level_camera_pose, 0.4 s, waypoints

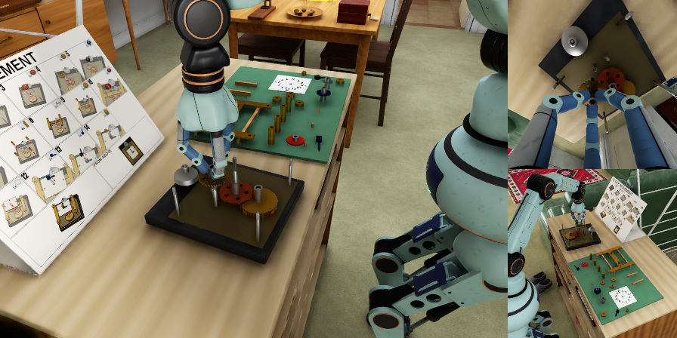R -75 382 505, 0 100 -1, 100 0 -10, 10, tips 0 -12 146, 11 7 146, -12 7 146. Base. Camera 500, -1 61 79, 100 1 0
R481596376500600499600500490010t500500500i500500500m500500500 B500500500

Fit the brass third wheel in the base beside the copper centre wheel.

R481596376501600499600499491000t500507496i490495494m511494494
